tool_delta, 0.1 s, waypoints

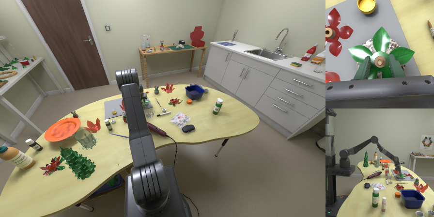R -204 687 886, -4 90 44, 100 0 9, 40. Base. Camera 738, 0 66 75, 100 0 0

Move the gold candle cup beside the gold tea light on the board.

R506501489500500500500 B500500500
